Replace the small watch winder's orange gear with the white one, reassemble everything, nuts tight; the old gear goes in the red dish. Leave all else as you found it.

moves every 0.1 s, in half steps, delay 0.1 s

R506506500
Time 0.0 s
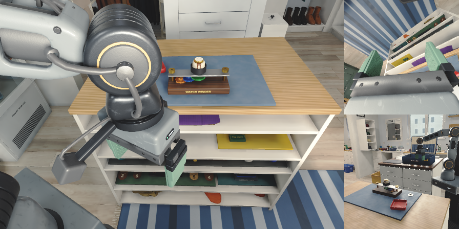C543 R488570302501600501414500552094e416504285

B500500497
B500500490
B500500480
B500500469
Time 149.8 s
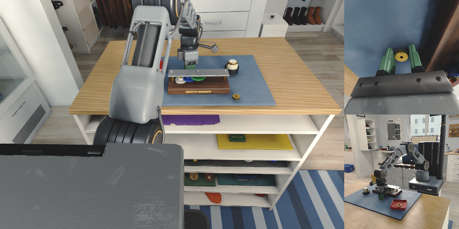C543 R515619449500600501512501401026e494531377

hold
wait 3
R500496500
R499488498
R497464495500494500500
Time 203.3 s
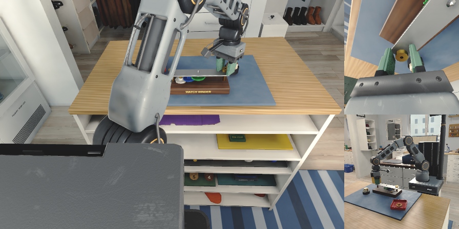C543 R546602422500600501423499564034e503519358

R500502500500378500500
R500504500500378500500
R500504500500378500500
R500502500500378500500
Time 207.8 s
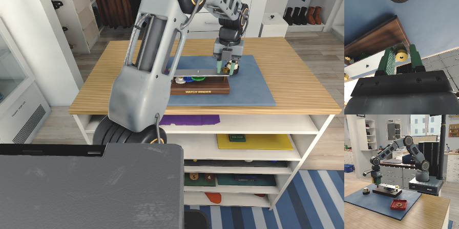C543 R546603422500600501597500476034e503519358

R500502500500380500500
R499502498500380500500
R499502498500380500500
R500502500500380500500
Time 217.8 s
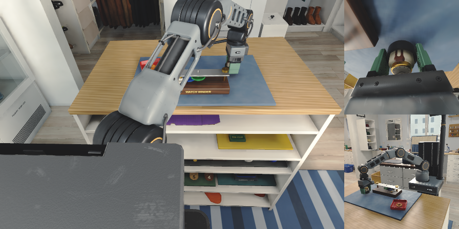C543 R559613445500600501503499600057e514542376

R449424472500442500500
R429446458500416500500
R415468450498398501500
R407480445498390501500
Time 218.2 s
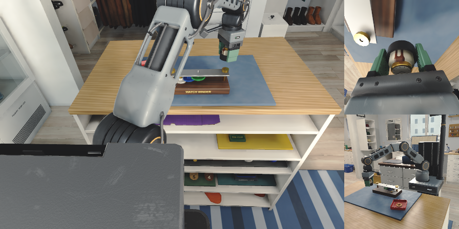C543 R549597439500600501463499593057e506528369

R407484445500390500500
R412488448501396502500
R422492454499406502500
R444502467498432501500
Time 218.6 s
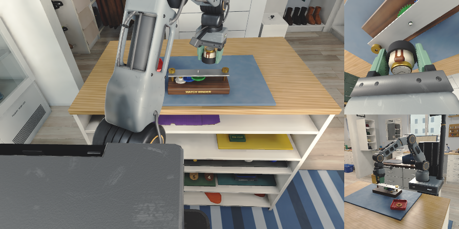C543 R530594428500600501408500540057e495515357

R468512481500460500500
R486512493500482500500
hold
R500502500
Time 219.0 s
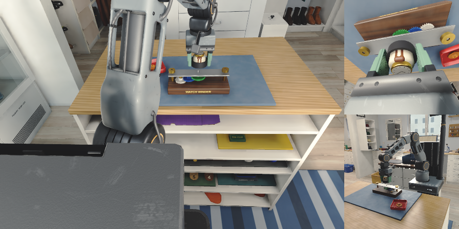C543 R522595423500600501400500506057e491512352

hold
hold
hold
R500504500
R500508500
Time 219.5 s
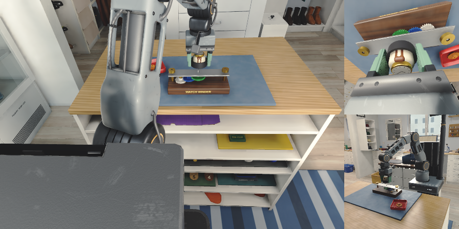C543 R522595423500600501400500505057e491512352

R499514498
R498520499
R500520500
R501518502
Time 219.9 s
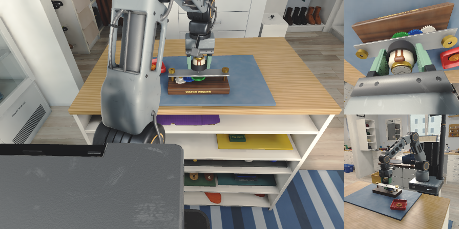C543 R521598423500600501400500505057e491512353

R500518500
R500518500
R500522500
R500528500
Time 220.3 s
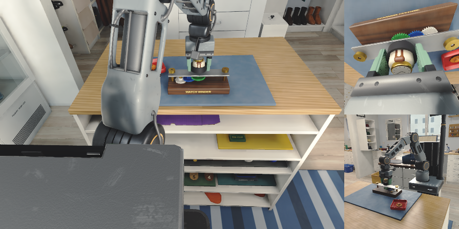C543 R521600423500600501400500505057e491513354

R500530500
R500530500
R500526500
hold
hold
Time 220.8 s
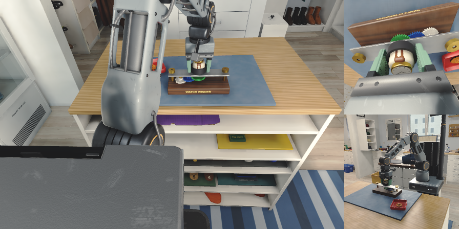C543 R522601423500600502400500505057e492513354

R500520500
R500512500
R500504500
R500498500
hold
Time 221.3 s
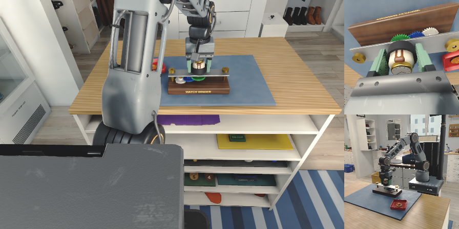C543 R522601423500600501400500505057e491513354

hold
hold
R500502500500500500520
hold
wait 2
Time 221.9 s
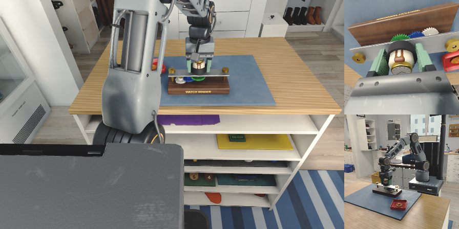C543 R522601423500600501400500505062e491513354

hold
hold
R500500500500500500506
R500486500
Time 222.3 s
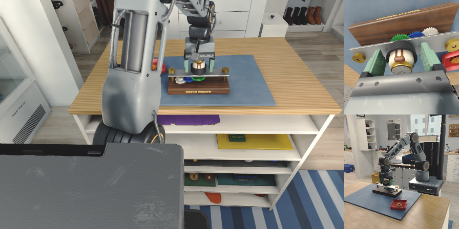C543 R522601423500600501400500505081e491513354

R500470500500500500511
R500448500
R499432498
R499418488
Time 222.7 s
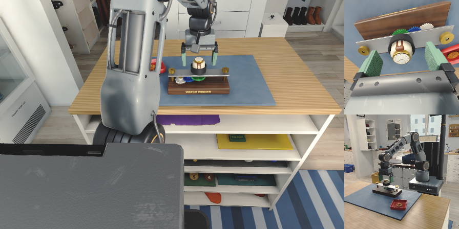C543 R521592423500600501400500505094e490512352

R499414471
R498432443
R496456422
R496476429
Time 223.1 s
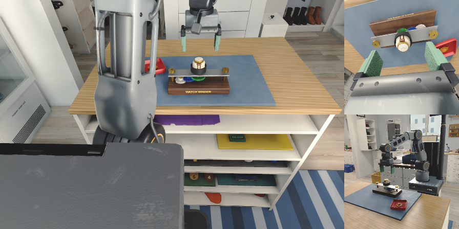C543 R521576414500600501400500505094e487507342

R498490453
R498500478498500501500
hold
hold
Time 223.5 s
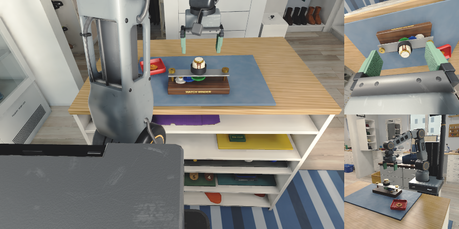C543 R520573406500600501400500505094e483505332

hold
hold
hold
hold
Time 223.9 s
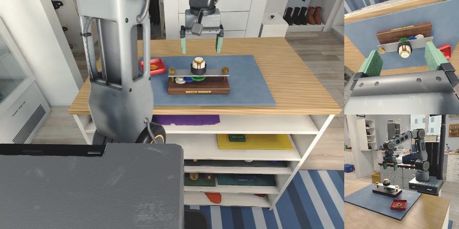C543 R520573406500600501400500505094e483505332

hold
hold
hold
hold
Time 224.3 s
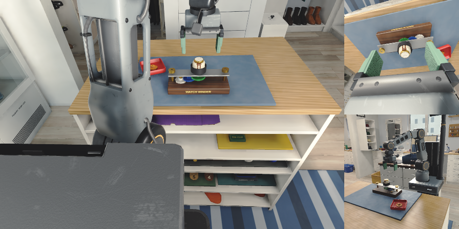C543 R520573406500600501400500505094e483505333

done
